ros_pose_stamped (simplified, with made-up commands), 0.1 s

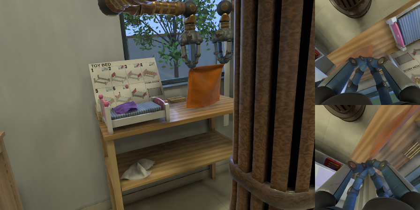R 584 -312 1035, 0 1 -100, 98 -20 0, 0, tips 0 -6 176, 12 -1 180, -1 12 178, -11 2 177. L 590 -96 1035, 0 0 -100, -23 97 0, 1, tips 0 7 179, 9 -3 180, 0 -14 178, -12 0 179. Base. Camera -446 514 1144, 90 -34 -26, -37 -92 -8
right_pose: {position: {x: 0.5840, y: -0.3119, z: 1.0352}, orientation: {x: -0.775, y: -0.632, z: 0.000, w: 0.003}}
right_gripper: {position: 0.0000}
right_thumb: {thumb_x: 0.0000, thumb_y: -0.0057, thumb_z: 0.1760}
right_index: {index_x: 0.0124, index_y: -0.0011, index_z: 0.1798}
right_middle: {middle_x: -0.0005, middle_y: 0.0118, middle_z: 0.1780}
right_ring: {ring_x: -0.0112, ring_y: 0.0019, ring_z: 0.1774}
left_pose: {position: {x: 0.5900, y: -0.0962, z: 1.0349}, orientation: {x: 0.116, y: -0.993, z: 0.001, w: 0.002}}
left_gripper: {position: 0.0011}
left_thumb: {thumb_x: 0.0000, thumb_y: 0.0071, thumb_z: 0.1788}
left_index: {index_x: 0.0089, index_y: -0.0032, index_z: 0.1798}
left_middle: {middle_x: -0.0002, middle_y: -0.0136, middle_z: 0.1779}
left_ring: {ring_x: -0.0116, ring_y: 0.0002, ring_z: 0.1788}
base: {forward: 0.0000, left: 0.0000, turn_left: 0.000}

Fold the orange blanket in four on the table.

right_pose: {position: {x: 0.5901, y: -0.3130, z: 1.0193}, orientation: {x: -0.775, y: -0.632, z: 0.000, w: 0.003}}
right_thumb: {thumb_x: 0.0000, thumb_y: 0.0093, thumb_z: 0.1659}
right_index: {index_x: -0.0187, index_y: 0.0000, index_z: 0.1583}
right_middle: {middle_x: -0.0005, middle_y: -0.0151, middle_z: 0.1596}
right_ring: {ring_x: 0.0147, ring_y: 0.0001, ring_z: 0.1592}
left_pose: {position: {x: 0.5959, y: -0.0963, z: 1.0191}, orientation: {x: 0.116, y: -0.993, z: 0.002, w: 0.002}}
left_gripper: {position: 0.0000}
left_thumb: {thumb_x: 0.0000, thumb_y: -0.0138, thumb_z: 0.1646}
left_index: {index_x: -0.0224, index_y: -0.0001, index_z: 0.1571}
left_middle: {middle_x: 0.0001, middle_y: 0.0132, middle_z: 0.1591}
left_ring: {ring_x: 0.0181, ring_y: -0.0001, ring_z: 0.1581}
base: {forward: 0.0001, left: 0.0000, turn_left: 0.000}
